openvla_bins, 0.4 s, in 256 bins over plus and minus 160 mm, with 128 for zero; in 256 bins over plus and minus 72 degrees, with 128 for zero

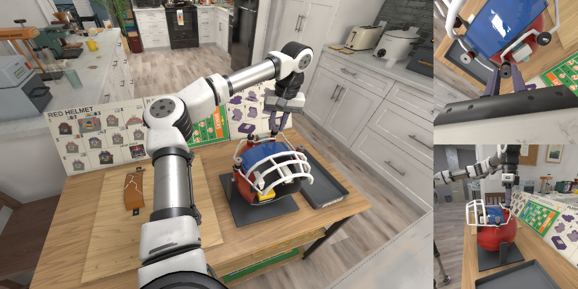R 204 -62 627, 0 73 68, -98 -13 14, 24. Base. Head -25 43. Camera 704, 0 -73 -68

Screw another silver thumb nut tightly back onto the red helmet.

128 128 128 128 169 167 90 128 128 128 128 128
